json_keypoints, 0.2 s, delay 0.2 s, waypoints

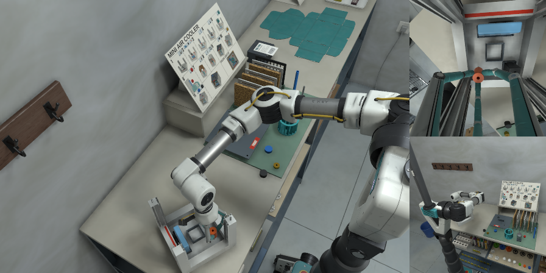R 443 145 78, -7 -5 -100, 44 -90 1, 22, tips 0 -16 199, 15 9 199, -15 10 199. Base. Camera 160 542 1217, 36 -52 -78, -87 -49 -7
{"arm": {"points": [451.9, 150.2, 197.4, 434.3, 163.3, 77.6, 452.6, 125.8, 78.1], "thumb": [0.0, -16.1, 198.8], "index": [14.9, 9.1, 199.1], "middle": [-15.4, 9.7, 199.1]}, "base": [0.0, 0.0, 0.000]}

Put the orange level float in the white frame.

{"arm": {"points": [452.0, 150.3, 162.7, 437.6, 156.8, 42.9, 449.5, 132.5, 43.2], "thumb": [0.0, -7.6, 196.2], "index": [1.1, 2.8, 194.1], "middle": [-0.8, 2.3, 194.1]}, "base": [0.0, 0.4, 0.000]}
